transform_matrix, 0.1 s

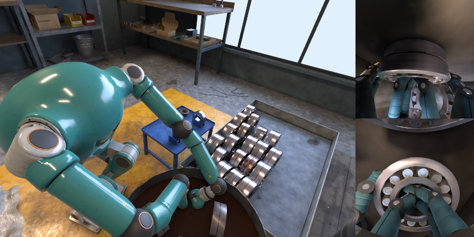R 486 13 203, 0 1 -100, -88 47 0, 0, tips 0 18 135, 12 -14 138, -12 -15 138. L 490 15 220, -64 -31 -71, 44 -90 -1, 123, tips 0 69 146, 12 -70 146, -12 -71 146. Base. Camera 585 -442 1114, -22 77 -60, 95 31 5
right matrix: -0.471 -0.882 0.004 0.486 -0.882 0.471 0.006 0.013 -0.008 -0.001 -1.000 0.203; gripper: 0.000; thumb: 0.000 0.018 0.135; index: 0.012 -0.014 0.138; middle: -0.012 -0.015 0.138
left matrix: 0.631 0.442 -0.637 0.490 0.318 -0.897 -0.307 0.015 -0.707 -0.009 -0.707 0.220; gripper: 0.123; thumb: 0.000 0.069 0.146; index: 0.012 -0.070 0.146; middle: -0.012 -0.071 0.146
base: 0.000 0.000 0.000

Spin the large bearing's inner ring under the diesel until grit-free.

right matrix: -0.851 -0.525 -0.001 0.486 -0.525 0.851 0.006 0.011 -0.003 0.005 -1.000 0.197; thumb: 0.000 0.032 0.121; index: 0.012 -0.028 0.128; middle: -0.012 -0.027 0.128
left matrix: 0.629 0.440 -0.641 0.491 0.312 -0.898 -0.310 0.013 -0.712 -0.004 -0.702 0.228; gripper: 0.108; thumb: 0.000 0.016 0.145; index: 0.012 -0.026 0.149; middle: -0.012 -0.026 0.149
